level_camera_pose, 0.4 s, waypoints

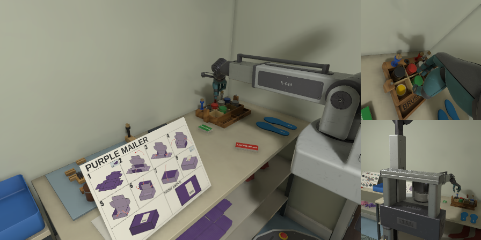R 199 507 1288, -2 100 1, 21 0 98, 35, tips 14 23 122, 24 72 123, 6 73 123, -9 31 79, -18 32 70. Base. Camera 675, -1 46 89, 100 2 0
R550627572498600501521500598035t500500500i500500500m500500500r500500500l500500500 B500500500

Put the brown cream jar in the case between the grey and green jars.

R554630567499600500536500593035m501500501r500500499
